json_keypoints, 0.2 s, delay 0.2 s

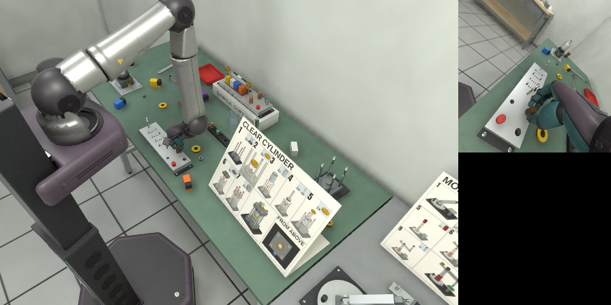R 378 -3 55, 1 4 -100, 19 98 4, 10, tips 15 34 125, 24 59 125, 6 59 126, -10 41 66, -21 40 59. Base. Camera -189 -688 1009, 52 40 -75, 61 -79 0
{"arm": {"points": [376.9, -7.5, 174.5, 375.2, -18.2, 54.0, 380.9, 11.7, 55.1], "thumb": [15.2, 33.7, 125.3], "index": [23.9, 59.4, 125.4], "middle": [6.1, 58.9, 125.9], "ring": [-9.7, 40.5, 65.7], "little": [-21.1, 39.6, 59.0]}, "base": [0.0, 0.0, 0.000]}

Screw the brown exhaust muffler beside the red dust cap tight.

{"arm": {"points": [375.2, -4.9, 174.2, 373.1, -9.8, 53.9, 383.5, 7.3, 54.7], "thumb": [16.1, 46.9, 120.8], "index": [23.1, 55.2, 123.7], "middle": [6.2, 53.2, 123.0], "ring": [-9.7, 40.5, 63.7], "little": [-21.1, 39.5, 58.0]}}
